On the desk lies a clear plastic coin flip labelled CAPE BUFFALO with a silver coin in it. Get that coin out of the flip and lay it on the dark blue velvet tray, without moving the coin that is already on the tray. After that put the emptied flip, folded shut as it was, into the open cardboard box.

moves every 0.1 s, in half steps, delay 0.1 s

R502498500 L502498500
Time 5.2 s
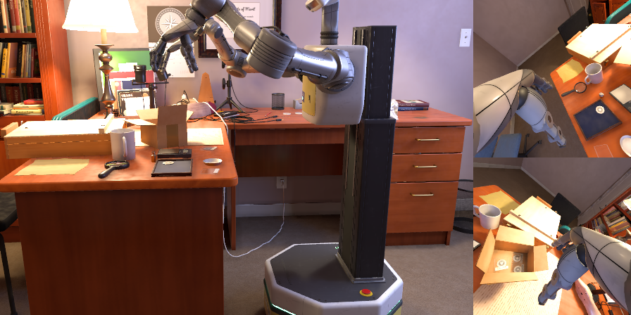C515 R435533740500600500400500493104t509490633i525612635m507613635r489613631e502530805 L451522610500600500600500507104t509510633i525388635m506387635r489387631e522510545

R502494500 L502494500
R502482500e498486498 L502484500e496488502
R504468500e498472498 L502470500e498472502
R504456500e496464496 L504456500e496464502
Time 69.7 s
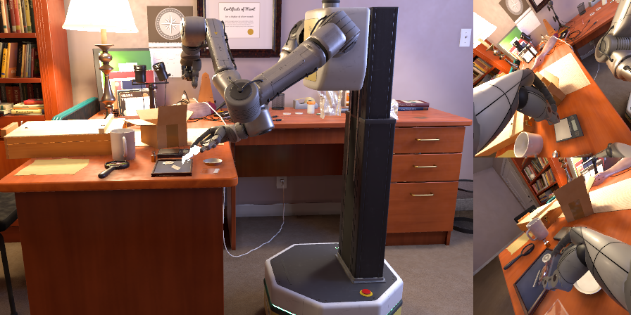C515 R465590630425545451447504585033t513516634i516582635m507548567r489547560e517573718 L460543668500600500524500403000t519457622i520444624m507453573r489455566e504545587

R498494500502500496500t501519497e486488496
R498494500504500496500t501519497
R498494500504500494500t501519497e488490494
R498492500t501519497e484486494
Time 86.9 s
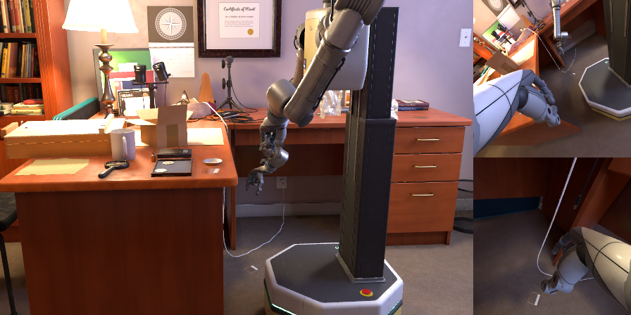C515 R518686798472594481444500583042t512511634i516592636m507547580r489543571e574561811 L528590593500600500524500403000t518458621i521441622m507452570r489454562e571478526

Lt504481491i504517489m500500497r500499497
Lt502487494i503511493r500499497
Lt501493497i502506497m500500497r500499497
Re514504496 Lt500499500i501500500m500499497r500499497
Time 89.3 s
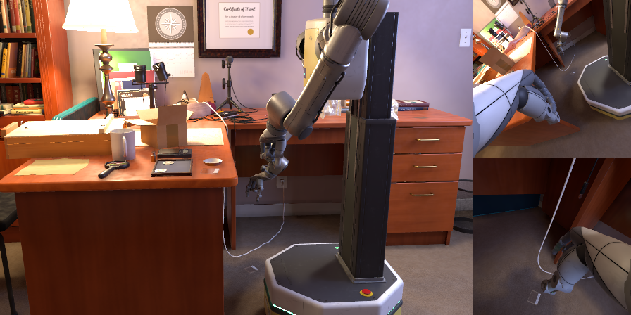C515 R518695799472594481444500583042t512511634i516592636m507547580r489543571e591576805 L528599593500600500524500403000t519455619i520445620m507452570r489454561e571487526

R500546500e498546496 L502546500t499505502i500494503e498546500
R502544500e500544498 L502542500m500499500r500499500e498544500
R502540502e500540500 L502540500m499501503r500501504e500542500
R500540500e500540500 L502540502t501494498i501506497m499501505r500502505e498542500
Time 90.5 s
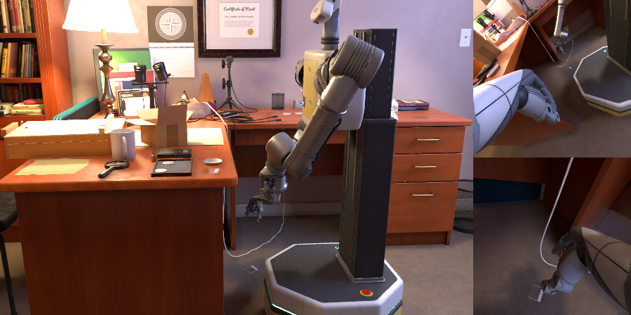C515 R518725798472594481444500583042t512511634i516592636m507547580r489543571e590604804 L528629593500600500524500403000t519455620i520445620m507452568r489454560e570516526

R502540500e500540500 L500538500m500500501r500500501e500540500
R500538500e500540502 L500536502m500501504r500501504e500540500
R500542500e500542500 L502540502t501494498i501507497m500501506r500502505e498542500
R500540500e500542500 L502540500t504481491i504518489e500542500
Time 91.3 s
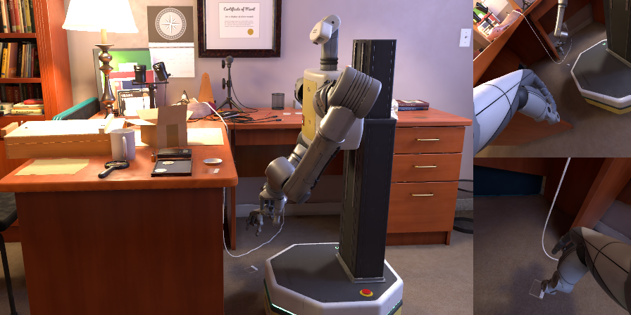C515 R518743799472594481444500583042t512511634i516592636m507547580r489543571e590622804 L528647593500600500524500403000t519455619i520445619m507452570r489454563e570534526

R502542500e500542500 L500542500t501495498i502505498m500499497r500499497e498544500
R500542500e500542500 L500540500t500501500i501499501m500499497e498542500
R500540500e500542500 L502540500t499506502i500494503m500499497r500499498e500542500
R500538500e500540502 L502538500i499494502m500500501r500500501e502542500
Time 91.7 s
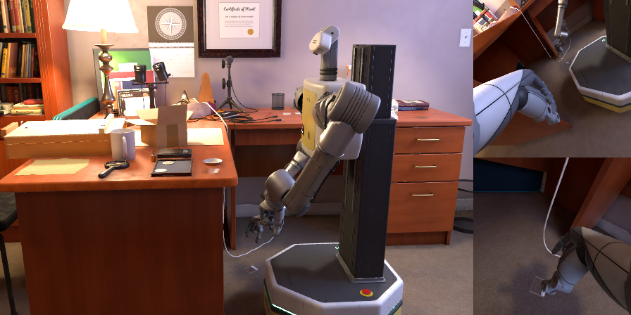C515 R518752798472594481444500583042t512511634i516592636m507547580r489543571e590632803 L528657593500600500524500403000t519456620i521444620m507451566r489453559e570543526

R502540500e500540502 L502540500m500501504r500501504e500542500
R502540500e500542500 L500540500t501493498i501506497m500501506r500502505e498542500
R500540500e500540500 L500538502t504481492i504518490m500501505e500540500
R500542500e500542498 L502540500t506473486i505525483m500500501r500501501e498542500
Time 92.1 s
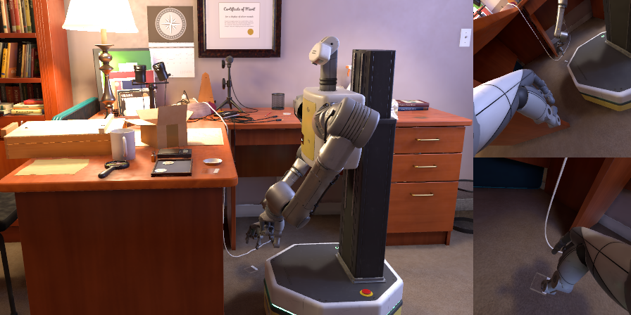C515 R518760798472594481444500583042t512511634i516592636m507547580r489543571e590641804 L528664593500600500524500403000t518461621i520439622m507452568r489454561e570552526

R500540500e500540500 L502540500t504480490i505518488m500499497r500499497e500540500
R500538500e500540502 L502538500t503486493i504513492m500500497r500499497e500542500
R500534500e502538504 L500534500t502492496i503507496m500500497e502538500
R500530500e504534506 L500530500t500498499i501501499m500499497r500499497e504536500
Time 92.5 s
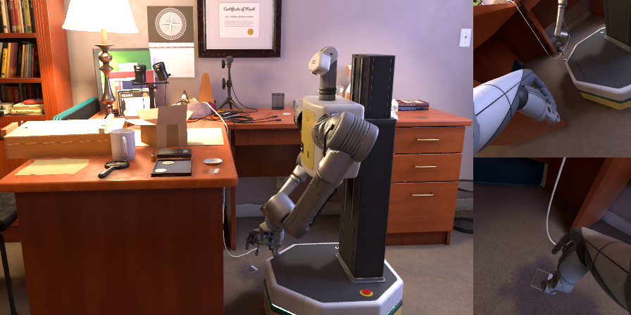C515 R518770798472594481444500583042t512511634i516592636m507547580r489543571e590650804 L528674593500600500524500403000t519455619i520445620m507452569r489454561e571561526

R500524500e502528506 L502524500t499504501i500496502m500499497e504528500
R500516500e500518504 L502516500t499506502i497494503m500499500r500499499e502518500
R500510500e500510500 L500508502m500501503r500501503e498510500
Lt501494498i500506497m500501506r500502505e496504500
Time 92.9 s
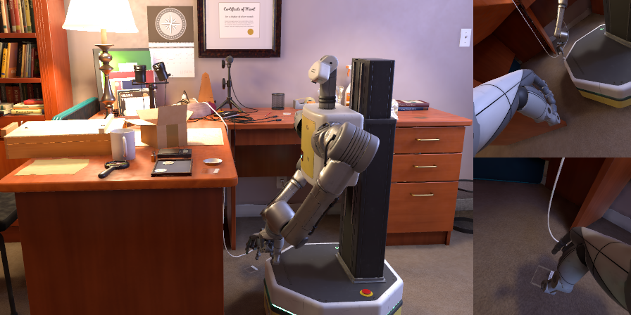C515 R518776799472594481444500583042t512511634i516592636m507547580r489543571e591656805 L528680593500600500524500403000t518458620i521441621m507451566r489453558e572567526

Lt504481492i503518489
L502500500t506473486i505524483m500500501r500500501
Lt505478489i505519487m500500498r500499498
Lt503485493i504514492m500500497r500499497
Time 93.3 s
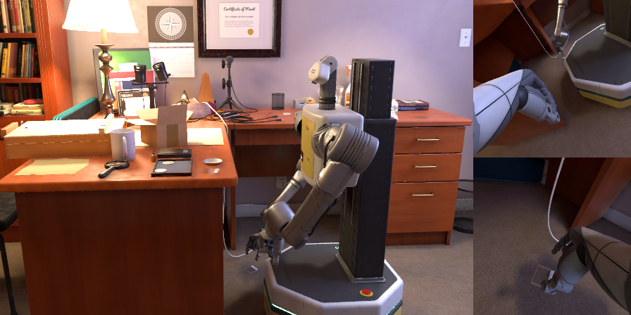C515 R518776799472594481444500583042t512511634i516592636m507547580r489543571e591656805 L528680593500600500524500403000t519455619i520445619m507452570r489454563e571567526

Lt502491496i503508495m500500497
R500502500502500498500t500501500i500499500 Lt501497499i502503499m500499497r500499497
R498510498506502490500t500505500i500495500m500500499 Lt499503501i499497502m500499497
R494518496512504482500t500499500i500500499m500501500 Lt499506502i495493503m500499499r500499499
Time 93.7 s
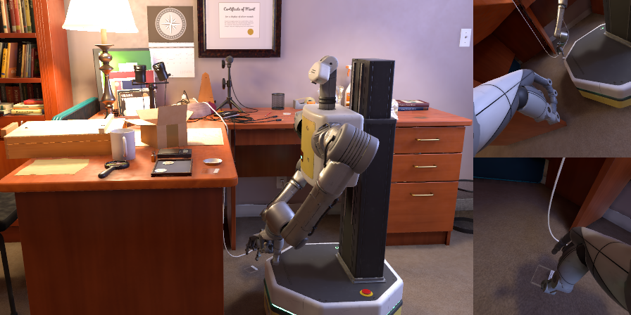C515 R518777798474595482444500583042t512511634i516591636m507547580r489543571e590656805 L528680593500600500524500403000t519455620i525445620m507451567r489453559e571567526

R490524496516504478500t500502500i500497500 Lm500501503r500501503
R484528490518504476500t500499500i500502500e480540458 Lt501494498i500505497m500501505r500502505
R486528492518504474500e522560420 Lt504481491i503518489m500501505
R496530498516504476500t500499500e512552426 Lt506473486i505525483m500500501r500500501
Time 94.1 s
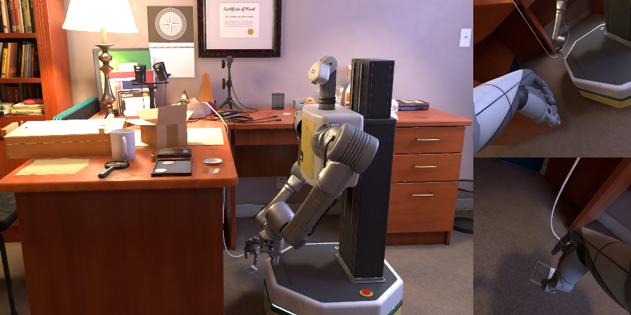C515 R515782797489599495447499585040t512512634i516589635m507548580r489543571e583661800 L528680594500600500524500403000t519457620i521443620m507452570r489454562e571567526

R504532502512504484500 Lt504480490i504518488m500499498r500499498
R498534500506502492500m500499500 Lt503486493i504512492m500500497r500499497
R500528500 Lt502492496i503507496m500500497
R500520500 Lt500498499i501501499m500499497r500499497
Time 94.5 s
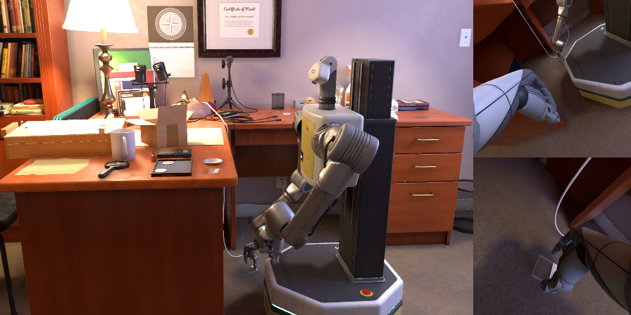C515 R516789798500600501449499586041t512512634i516590635m507547580r489543571e582670789 L528680593500600500524500403000t519455619i520445620m507451569r489454561e571567526

R500510498 Lt499504502i500496503m500499497
Lt499505502i497494503m500499500r500499500
Lm500501503r500501503
Lt502492496i501508495m500501506r500502505
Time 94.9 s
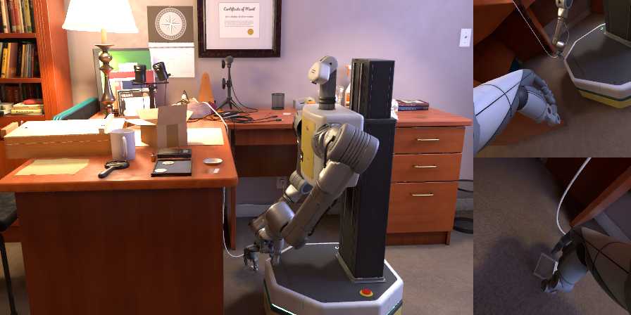C515 R516791798500600502449499586040t512512634i516590635m507547580r489543571e580671787 L528680593500600500524500403000t518459621i521441622m507451566r489453559e571567526

Lt504479490i503520487
Lt505474487i504524484m500500501r500500501
R498500502 Lt504479490i503519488m500500497r500499498
Lt503486494i504513493r500499497
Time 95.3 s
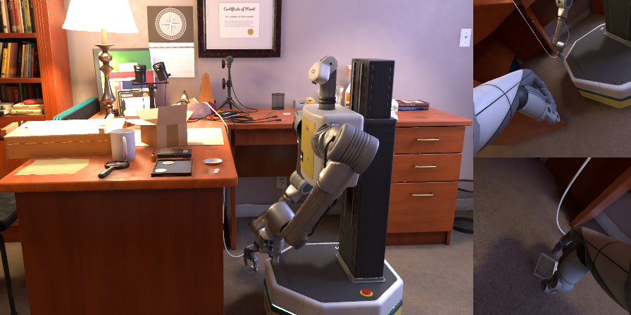C515 R516791798500600502449499586040t512512634i516590635m507547580r489543571e580671787 L528680593500600500524500403000t519455619i520445619m507452571r489455563e571567526

R498500500 Lt502492497i503507496m500500497
Lt501498499i502501499m500499497r500499497
Lt499504501i500495502
Lt499505502i496493503m500499500r500499499
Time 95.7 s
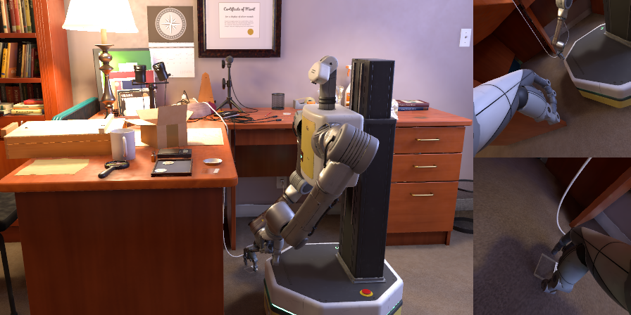C515 R515792798500600502449499586040t512512634i516590635m507547580r489543571e580671787 L528680593500600500524500403000t519456620i524444620m507451566r489453559e571567526

R500504500 Lm500501503r500501503
R500510500 Lt502492497i501509496m500501506r500502505
R500512500 Lt505479490i504521487
R500512500 Lt505474486i504525482m500500501r500500501
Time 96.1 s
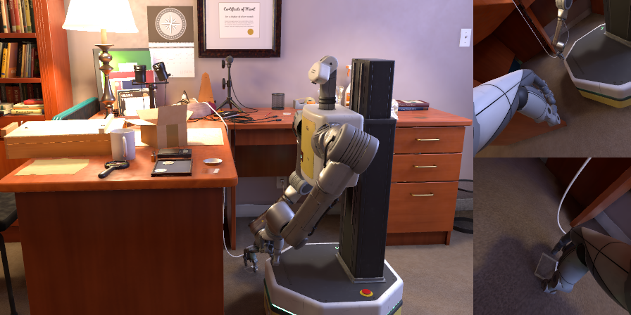C515 R515793798500600502449499586040t512512634i516590635m507547580r489543571e579671786 L528680593500600500524500403000t519456620i522444621m507452570r489454562e571567526

R500510498 Lt504480490i503518487m500500497r500499498
R500508498 Lt503486494i504513492r500499497
Lt502492497i503507496m500500497
R500510498 Lt501498500i502502499m500499497r500499497
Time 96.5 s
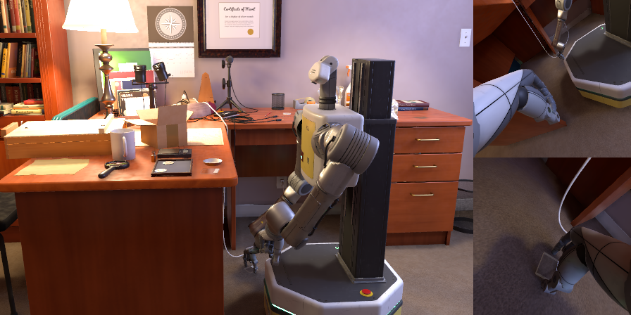C515 R515794798500600501449499586041t512511634i516590635m507547580r489543571e578672785 L528680593500600500524500403000t519455619i520445620m507452568r489454561e571567526

Lt499504502i500496502
Rt500501501 Lt499506502i497494502m500499500r500499499
Lm500501503r500501503
R502508498t500503500i500496500 Lt502492496i501508495m500501505r500502505
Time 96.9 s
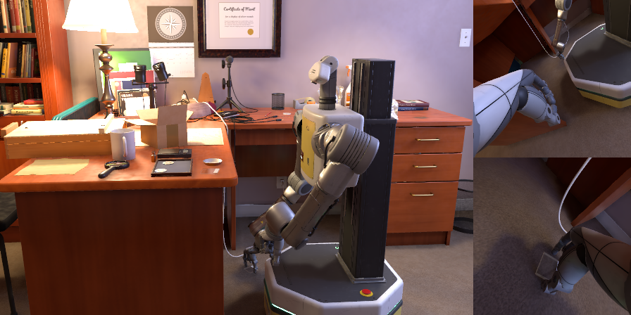C515 R515794798500600501448499586041t512511634i516590635m507547580r489543571e577672785 L528681593500600500524500403000t518458621i521441622m507451566r489453558e571567526

Lt504479490i503520487
Lt505474486i504524483m500500501r500500501
Lt504480490i503519488m500499498r500499498
Lt503486494i504512493m500500497r500499497
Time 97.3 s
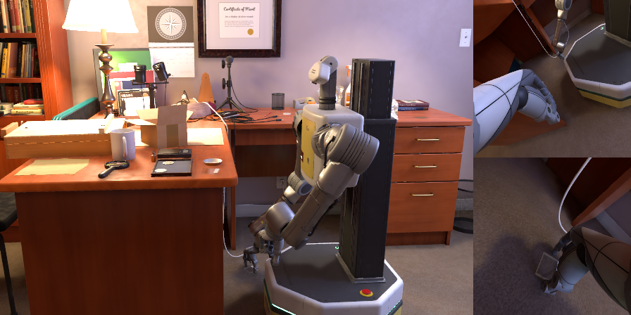C515 R515794798500600501448499586041t512511633i516589635m507547580r489543571e578672785 L528680593500600500524500403000t519455619i520445619m507452570r489454563e571567526

Lt502492497i503507497m500500497
Lt500498499i501501499m500499497r500499497
Lt499504501i500496502m500499497
Lt499505502i497494503m500499500r500499499
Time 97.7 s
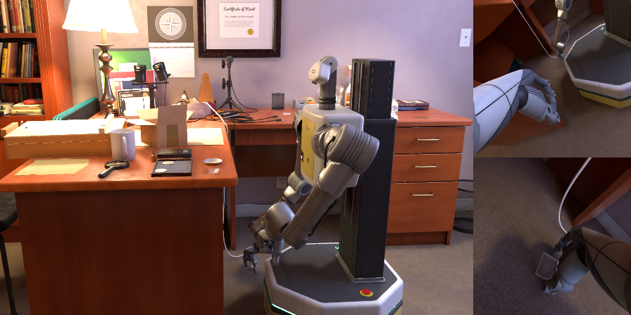C515 R515794798500600501448499586041t512511633i516589635m507547580r489543571e578672785 L528680593500600500524500403000t519456619i523444620m507451566r489453559e571567526

Rt500499500i500499500 Lm500501504r500501503
Rt501515500i502484499m500500498r500500499 Lt501492497i501508496m500502506r500502505
Rt502532495i503468494m500500496r500500497 Lt504479490i503520487
Rt504546489i505456487 Lt505474486i504524483m500500501r500500501
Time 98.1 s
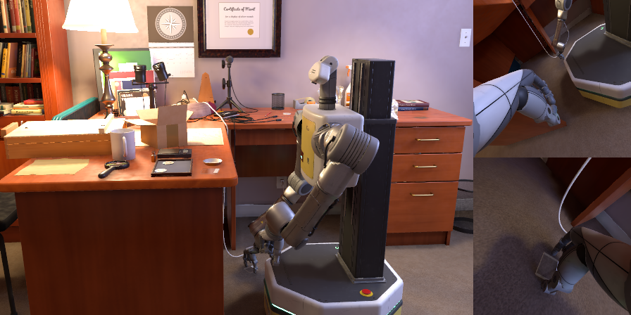C515 R515794798500600501448499586040t512511633i516588635m507547580r489543571e578672785 L528680593500600500524500403000t518458621i521442622m507452569r489454561e571567526

Rt503539490i504468490m500500497r500500497 Lt505479490i504518487m500499497r500499498
Rt503532493i504478494m500500497r500500497 Lt503486494i504512492m500500497r500499497
Rt501518497i503487497m500500497r500500497 Lt502492497i503507496m500500497
Rt500508499i501495499m500500497r500500497 Lt500498499i501501499m500499497r500499497
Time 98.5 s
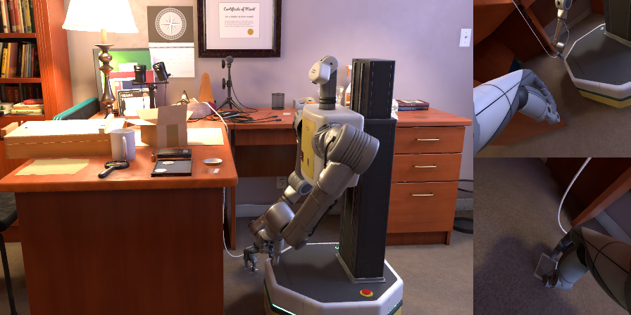C515 R515793798500600501449499586023t514521633i517575634m507547575r489543566e578672785 L528680593500600500524500403000t519455619i520445620m507452568r489454561e571567526

Rt499499500i500504501m500500497r500501497 Lt499504501i500496502m500499497
Rt499495500i500507501m500500497r500501497 Lt499505502i496493503m500499500r500499499
Rm500501499r500502500 Li498495502m500501503r500501503
Rm500501503r500500503 Lt501492497i501508496m500501506r500502505
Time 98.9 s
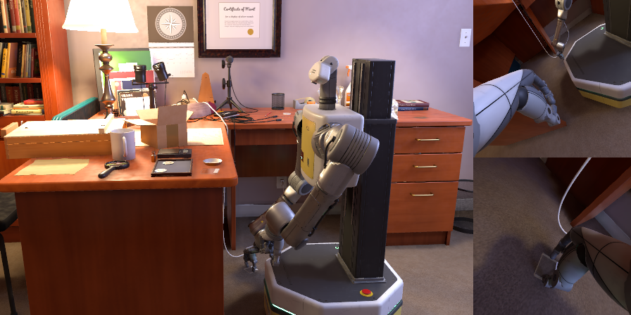C515 R515793798500600501449499586024t514521633i517575634m507547571r489544563e578672785 L528680593500600500524500403000t518458620i521441621m507451565r489453558e571567526

Rt499496501i500507501m500500505r500500505 Lt504479490i504520487
Rm500500505r500499504 Lt506474486i505524483m500500501r500500501
Rt499495502i500504501m500500506r500499506 Lt504481490i504518488m500500497r500499497
Rt499494502 Lt503487494i504512493r500499497
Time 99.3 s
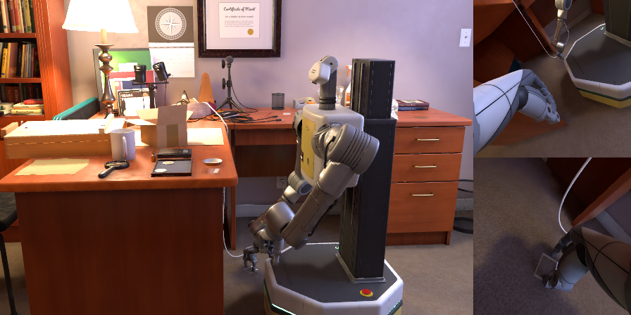C515 R515794798501600501449500586028t514520633i517582635m507547575r489544567e578672786 L528680593500600500524500403000t519455619i520445619m507452571r489455563e571567526

Rt499493501i500503500 Lt501492497i502507497m500500497r500499497
Rt499492501 Lt500498500i501501500m500499497r500499498
Rt499491501 Lt499504502i500495503r500499498
R504510498t498490501i499501500 Lt499505502i499494503m500499500r500500501
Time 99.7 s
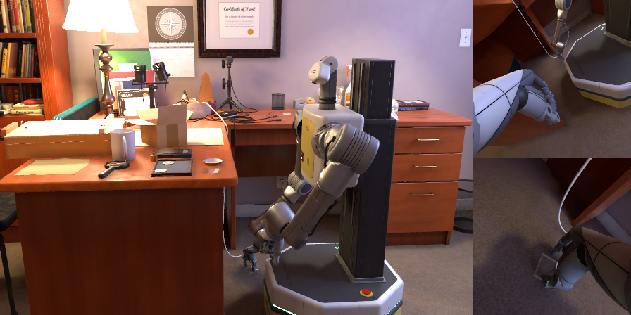C515 R515794798501600501449500586031t514519633i517586635m507547580r489543572e578671786 L528680593500600500524500403000t519456620i522445620m507452567r489453559e571567526

R504502498t498485501i500505500 Lm500501504r500501503
R506492496t497482500i500506500 Lt501496498i501505497m499501506r500502505
R504486498t497484500 Lt503483492i503517489
R500484500t500499500 Lt506473486i505525482m500500501r500501501
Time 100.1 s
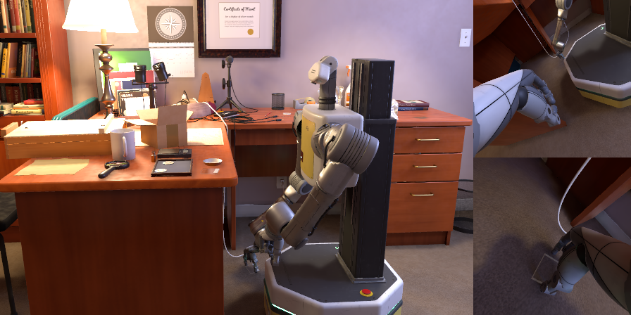C515 R516792798500600501449499586049t511504634i516591635m507547580r489543572e579671786 L528680593500600500524500403000t519457620i521443621m507452570r489454562e571567526

R500492500t501506500 Lt504480490i504518488m500500497r500499498
Rt501508500 Lt503486494i504512493r500499497
Lt501493497i502507497m500500497
Lt500499500i501501500m500499497r500499497
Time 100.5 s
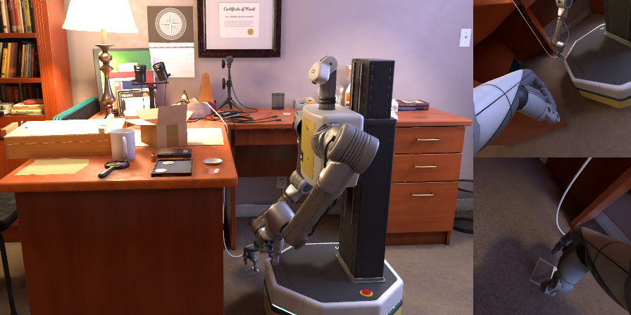C515 R515791798500600502449499586045t512508634i516592635m507547580r489543572e580671787 L528680593500600500524500403000t519455619i520445620m507452568r489454561e571567526

Lt499504502i500495503m500499497
Lt499505502i499495503m500499500r500499500
Lt499504501m500501504r500501503
Lt502490495i502510494m500501506r500502505
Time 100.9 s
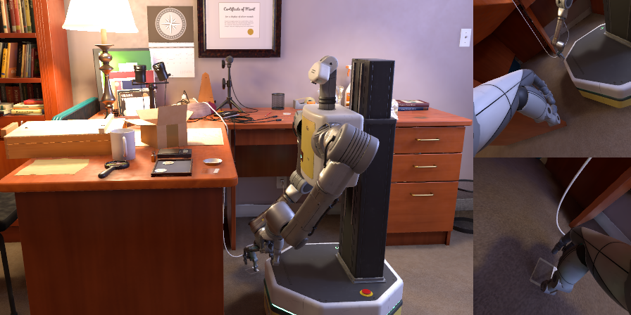C515 R515791798500600502449499586045t512509634i516592635m507547580r489543572e580671787 L528680593500600500524500403000t518458621i521441622m507451566r489453559e571567526

Lt504478489i504521486m500501504
Lt505474487i504523483m500500501r500500501
Lt504481491i503517488m500500497r500499497
Lt502487495i503512493r500499497
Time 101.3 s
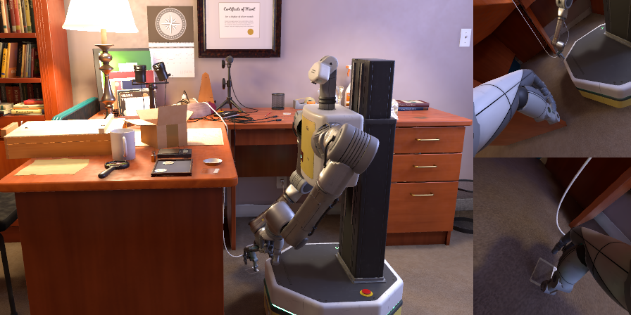C515 R515791798500600502449499586045t512509634i516592635m507547580r489543572e580671787 L528680593500600500524500403000t519455619i520445620m507452571r489455563e571567526

R504496498t500498500i500502500 Lt501493497i502506496m500500497r500499497
R514490488 Lt500499500i501501500m500499497r500499498
R518486482500488500500i500502500 Lt499506502i500495502m500499497r500499498
R512490488500450500500 Li499495502m500499500r500500501
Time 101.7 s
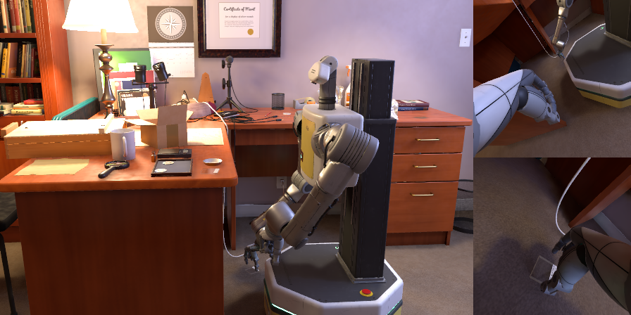C515 R517790797500600502449499586046t512508634i516594635m507547580r489543572e582670788 L528680593500600500524500403000t519455619i521444620m507452567r489453559e571567526

R504498496500414500500 Lm500501504r500501503
R500500500500400498500 Lt501494498i501506497m500501506r500502505
R502500500498398498500 Lt504482493i504518490
R502498502498398498500 Lt505473487i505525483m500500501r500500501
